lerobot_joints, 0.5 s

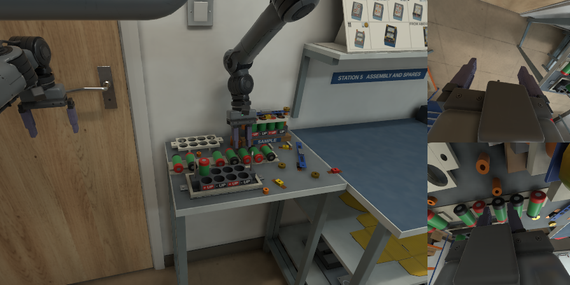R joints 63 44 -109 60 -63 7 112, 403 -424 50, -28 1 -96, -6 -100 0, 37. L joints 1 -2 -13 106 -5 -107 18, 418 146 174, 0 0 -100, 0 -100 0, 94. Torso joints 582. Base. Camera -325 -77 507, 83 -27 -49, -30 -95 2
{"right_j1.pos": 63.1, "right_j2.pos": 43.9, "right_j3.pos": -109.0, "right_j4.pos": 60.3, "right_j5.pos": -62.6, "right_j6.pos": 6.6, "right_j7.pos": 112.3, "right_grip.pos": 39, "left_j1.pos": 0.6, "left_j2.pos": -1.6, "left_j3.pos": -12.9, "left_j4.pos": 106.0, "left_j5.pos": -4.8, "left_j6.pos": -107.0, "left_j7.pos": 17.5, "left_grip.pos": 100, "t1.pos": 582.3, "forward.pos": 0.0, "left.pos": 0.0, "turn_left.pos": 0.0}

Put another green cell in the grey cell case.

{"right_j1.pos": 60.5, "right_j2.pos": 40.8, "right_j3.pos": -109.4, "right_j4.pos": 54.4, "right_j5.pos": -60.6, "right_j6.pos": 8.1, "right_j7.pos": 110.5, "right_grip.pos": 39, "left_j1.pos": 0.6, "left_j2.pos": -1.6, "left_j3.pos": -12.9, "left_j4.pos": 106.0, "left_j5.pos": -4.8, "left_j6.pos": -107.0, "left_j7.pos": 17.5, "left_grip.pos": 100, "t1.pos": 582.3, "forward.pos": -0.2, "left.pos": -0.2, "turn_left.pos": 0.0}
